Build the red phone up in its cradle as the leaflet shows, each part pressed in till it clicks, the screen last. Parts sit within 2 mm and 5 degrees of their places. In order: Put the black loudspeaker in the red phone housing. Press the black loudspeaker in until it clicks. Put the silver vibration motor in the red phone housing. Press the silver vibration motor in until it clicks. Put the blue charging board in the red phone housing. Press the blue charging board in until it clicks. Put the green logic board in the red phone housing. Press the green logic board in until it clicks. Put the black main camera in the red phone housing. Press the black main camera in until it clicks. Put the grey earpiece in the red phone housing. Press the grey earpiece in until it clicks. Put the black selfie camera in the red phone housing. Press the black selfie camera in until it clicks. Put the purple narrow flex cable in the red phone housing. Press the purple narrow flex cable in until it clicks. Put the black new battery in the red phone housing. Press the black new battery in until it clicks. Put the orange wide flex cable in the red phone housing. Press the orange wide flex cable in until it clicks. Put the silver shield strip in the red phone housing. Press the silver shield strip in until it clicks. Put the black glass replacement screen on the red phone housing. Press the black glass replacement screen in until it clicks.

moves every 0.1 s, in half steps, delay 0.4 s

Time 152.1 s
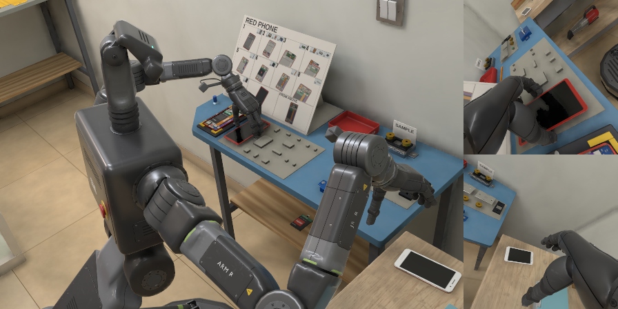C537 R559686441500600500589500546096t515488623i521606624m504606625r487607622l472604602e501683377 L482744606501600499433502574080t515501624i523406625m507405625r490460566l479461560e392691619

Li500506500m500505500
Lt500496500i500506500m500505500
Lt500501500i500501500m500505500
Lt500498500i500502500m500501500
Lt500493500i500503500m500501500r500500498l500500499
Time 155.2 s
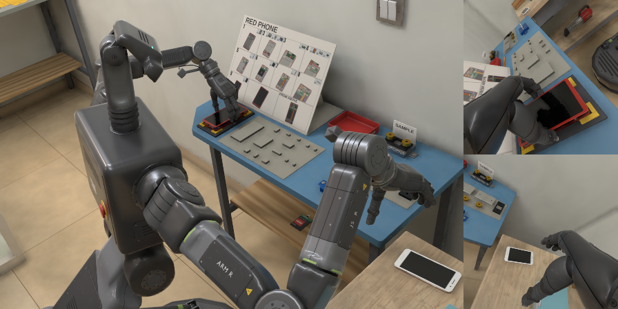C537 R559686441500600500589500546096t515488623i521606624m504606625r487607622l472604602e501683377 L464741628502600499433502574071t515497624i524412625m507411625r490459560l478459555e380686618

L504504501499498502500t500495500i499503500
Lt500498500i500501500m500501500
Lt500501500i500499500m500499500
Lt500501500i500498500m500498500
Lt500502500i500498500m500497500
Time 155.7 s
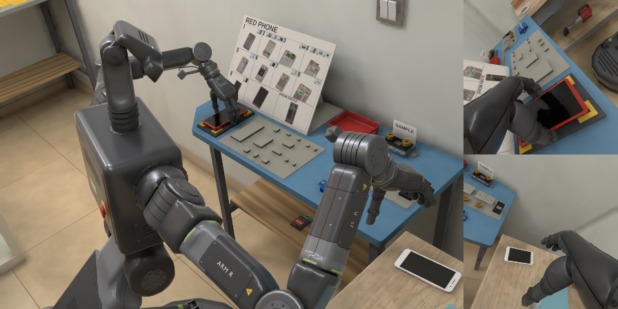C537 R559686441500600500589500546096t515488623i521606624m504606625r487607622l472604602e501683377 L464742628501600499433502574071t515497624i524412625m507411625r490459560l478459555e380686618

Lt500502500i500497500m500497500
Lt500505500i500494500m500495500r500500501l500500501
Lt500503500i500494500r500500502l500501502
Lt500501500r500501504l501502503
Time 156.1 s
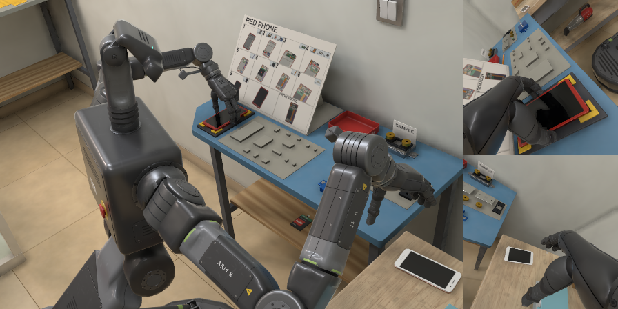C537 R559686441500600500589500546096t515488623i521606624m504606625r487607622l472604602e501683377 L464743628501600499433501574074t515499624i524410625m507410625r490459560l478459555e381687619

Ll501502503
Lr500500502
L504486495r500500502l500500502
L512476485501500498500
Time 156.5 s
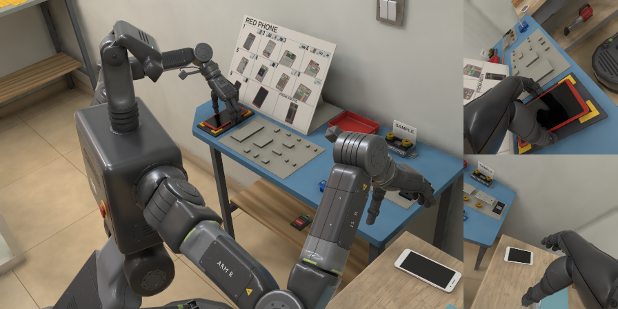C537 R559686441500600500589500546096t515488623i521606624m504606625r487607622l472604602e501683377 L464743628501600499433502574083t515503624i524405625m507405625r490459561l478460555e381687619

L525476471499500497500
L535486462
L532494463498500499500
L525498473499500497500e512500502
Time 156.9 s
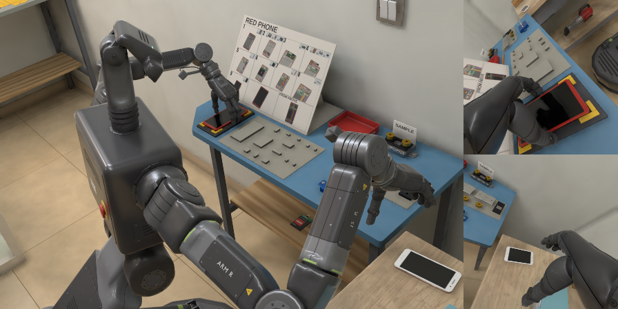C537 R559686441500600500589500546096t515488623i521606624m504606625r487607622l472604602e501683377 L465741628501600498433502574084t515503624i524403625m507404625r490460565l479461559e381686619

L512506485499500497500
L503514492
L497528497
L497538497
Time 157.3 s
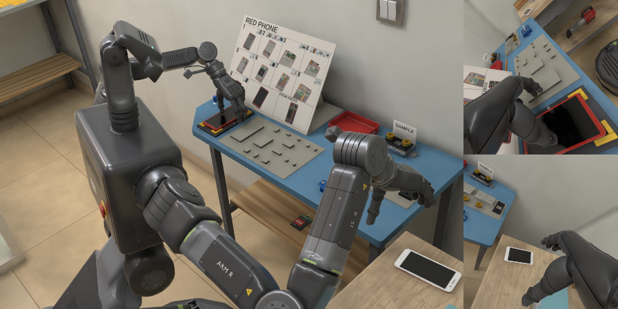C537 R559686441500600500589500546096t515488623i521606624m504606625r487607622l472604602e501683377 L471739621502600498433503574084t515503624i524403625m507404625r490460566l479461559e384687619

L494540498
hold
Lt501495501
Lt502494501
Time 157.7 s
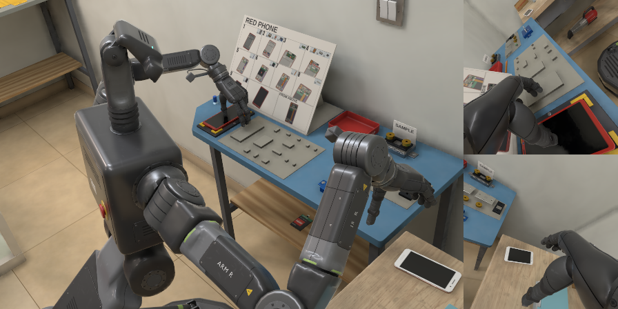C537 R559686440500600500589500546096t515488623i521606624m504606625r487607622l472604602e501683377 L473741619503600498432503574086t515504624i524403625m507404625r490460566l479461559e385688619

Lt502493501
L490514505t502499502i500496501m500494500
L486480503492502497500t502505500i500494500m500489500
L478444503t503507499i500494499
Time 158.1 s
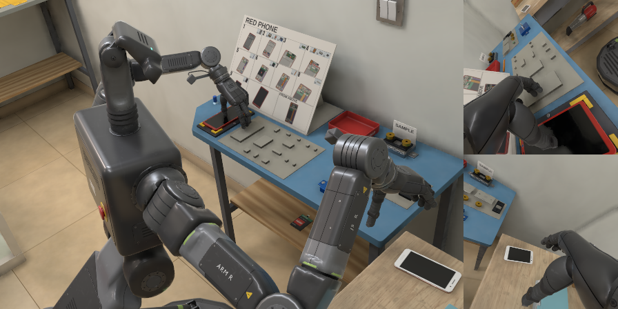C537 R559686440500600500589500546096t515488623i521606624m504606625r487607622l472604602e501683377 L473742619501600501432500574088t514507623i524403625m507404625r490460566l479461559e385688619

L466408500495500496500t502507498i500495499
L451402495498500499500t500504499
L441414494
L443436494501500503500t499500500
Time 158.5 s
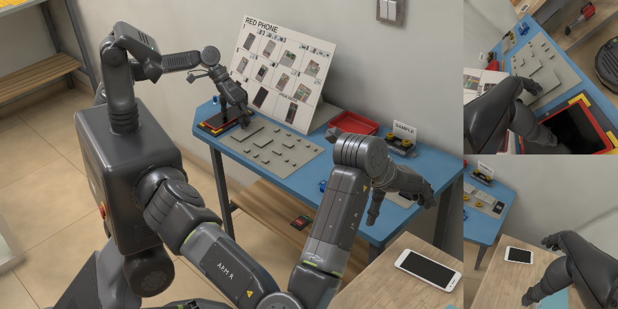C537 R559686441500600500589500546096t515488623i521606624m504606625r487607622l472604602e502684378 L471739619500600500433500574095t515507624i524398625m507396625r490460566l479461559e383686619

L452454498
L468472499501500503500
hold
hold
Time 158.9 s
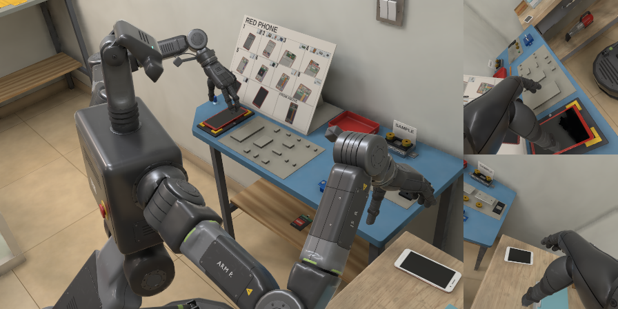C537 R559686440500600500589500546096t515488623i521606624m504606625r487607622l472604602e501683377 L461722618501600499433501574096t516513623i524394624m507393625r490460566l479461559e373679617

hold
hold
hold
hold
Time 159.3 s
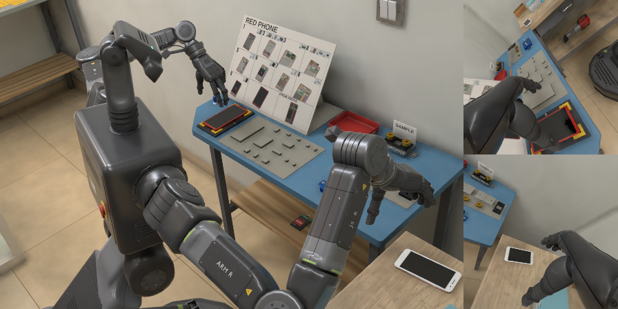C537 R559686440500600500589500546096t515488623i521606624m504606625r487607622l472604602e501683377 L456717618500600500433500574096t515512623i524394624m507393625r490460566l479461559e370676616

hold
hold
hold
hold
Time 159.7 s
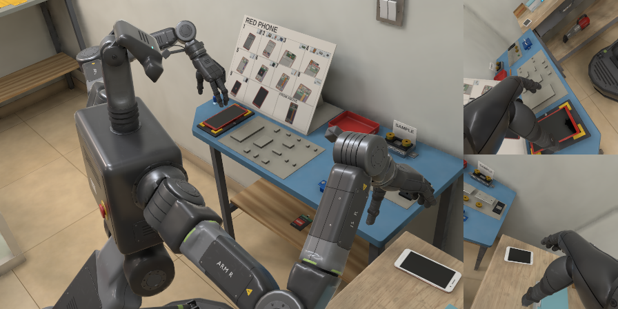C537 R559686441500600500589500546096t515488623i521606624m504606625r487607622l472604602e501683377 L456717618500600500433500574096t515512623i524394624m507393625r490460566l479461559e370676616

hold
hold
hold
hold
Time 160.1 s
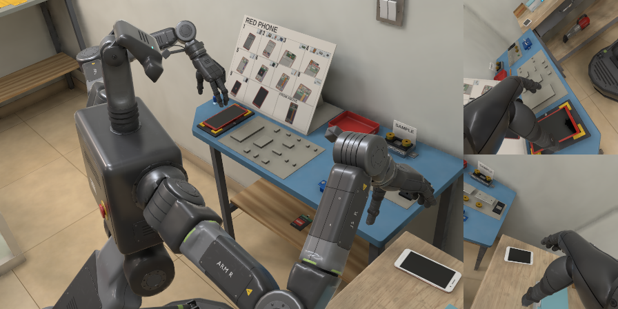C537 R559686441500600500589500546096t515488623i521606624m504606625r487607622l472604602e501683377 L456717618500600500433500574096t515512623i524394624m507393625r490460566l479461559e370676616

hold
hold
hold
hold
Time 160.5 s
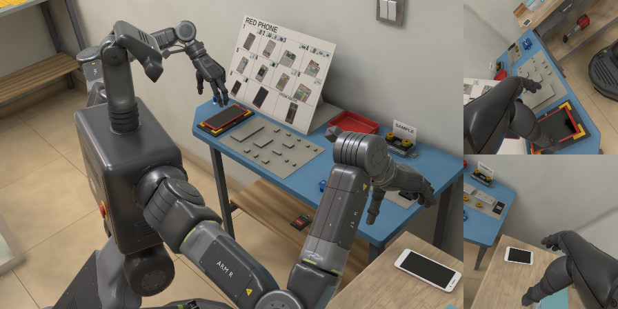C537 R559686441500600500589500546096t515488623i521606624m504606625r487607622l472604602e501683377 L456717618500600500433500574096t515512623i524394624m507393625r490460566l479461559e370676616

done
